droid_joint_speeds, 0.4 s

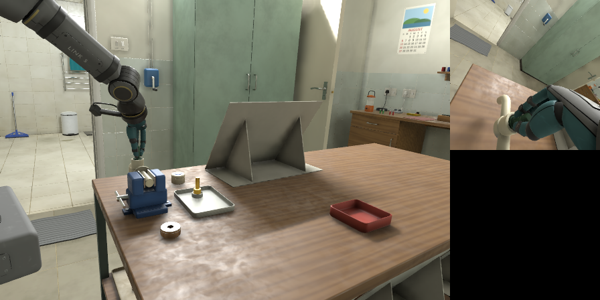R joints 1 7 2 122 50 33 -82, 457 91 130, 0 0 -100, 71 70 0, 4, tips 12 29 104, 21 45 106, 5 47 105. Torso joints 469. Base. Camera 92 -649 350, 66 71 -25, 74 -68 4

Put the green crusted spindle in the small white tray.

[-0.04, -0.11, -0.02, -0.03, -0.19, 0.03, 0.31, 1.00, 0.000, 0.000, 0.000, 0.001, -0.004, -0.001, 0.000, -0.003, -0.002, 0.000, 0.000, 0.000, 0.000]
